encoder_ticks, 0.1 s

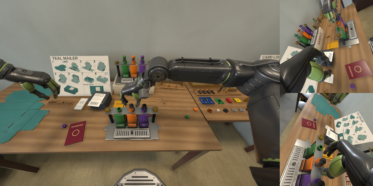R joints 103 28 -93 110 93 -53 14, 403 44 182, 0 0 -100, 32 95 0, 42, tips 15 18 124, 24 75 126, 6 75 125, -10 41 65, -21 39 59. L joints 97 84 -75 95 121 -86 -46, 399 399 237, 0 0 -100, -47 88 -1, 14, tips 15 -32 124, 23 -61 126, 7 -61 125, -10 -40 66, -21 -39 59. Torso joints 356. Base. Head 0 43. Camera 104 2 530, 73 0 -68, 0 -100 0
3222,2361,990,3302,3111,1447,2204,42,15,18,124,24,75,126,6,75,125,-10,41,65,-21,39,59,3147,3005,1196,3132,3419,1070,1526,14,15,-32,124,23,-61,126,7,-61,125,-10,-40,66,-21,-39,59,356,0,0,2048,2048,2536

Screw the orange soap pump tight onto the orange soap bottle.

3105,2349,1068,3228,3206,1387,1891,42,15,18,124,24,75,126,6,75,125,-10,41,65,-21,39,59,3144,3007,1194,3134,3419,1074,1524,14,15,-32,124,23,-62,125,6,-61,124,-10,-40,66,-21,-39,59,359,0,0,2048,2049,2536
